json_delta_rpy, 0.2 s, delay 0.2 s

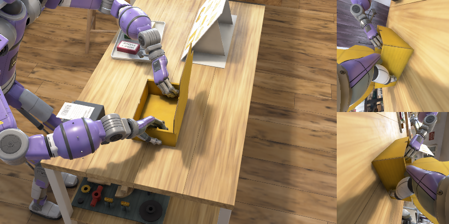R 632 -135 25, 67 1 -74, -1 100 1, 10, tips 17 45 123, 21 71 124, 4 69 125, -13 68 121. L 621 126 27, 66 2 -75, -6 100 -2, 5, tips 17 -50 123, 21 -69 125, 4 -70 125, -12 -71 122. Base. Camera 862 -976 1088, -16 67 -72, 97 24 1

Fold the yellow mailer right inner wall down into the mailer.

{"right": {"grip": 0.00, "index": {"index_x": 0.0, "index_y": -1.2, "index_z": 0.1}, "ring": {"ring_x": 0.0, "ring_y": -0.7, "ring_z": 1.0}}, "left": {"grip": 0.00}}
